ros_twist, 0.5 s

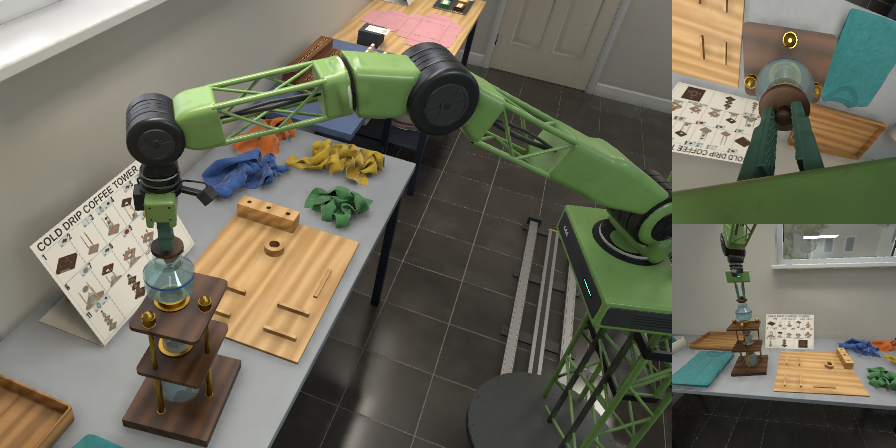R 1076 341 455, 0 -1 -100, -23 97 -1, 18. Base. Camera 799 1137 1189, -2 -78 -63, -99 -6 10

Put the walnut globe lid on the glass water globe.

twist: {linear: {x: 0.001, y: 0.000, z: -0.026}, angular: {x: -0.01, y: 0.00, z: 0.00}}
gripper: {position: 0.000}
cmd_vel: {linear: {x: 0.000, y: 0.000}, angular: {z: 0.000}}
